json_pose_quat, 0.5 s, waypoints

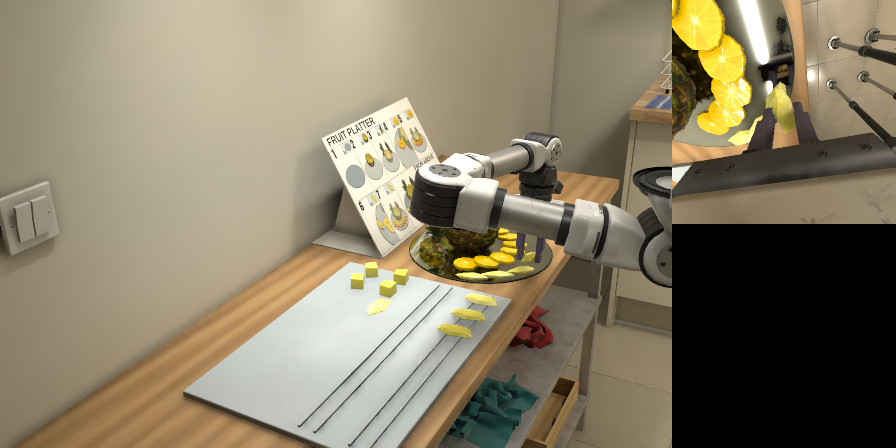R 527 -237 48, 0 11 -99, -100 -4 -1, 27. Base. Camera 128 1129 718, 50 -78 -39, -85 -52 -4
{"arm": {"position": [0.527, -0.237, 0.048], "rotation": [0.042, -0.718, 0.693, 0.039], "gripper": 0.027}, "base": [0.000, 0.000, 0.000]}

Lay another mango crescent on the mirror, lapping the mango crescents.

{"arm": {"position": [0.522, -0.283, 0.020], "rotation": [0.050, -0.648, 0.759, 0.037], "gripper": 0.025}}
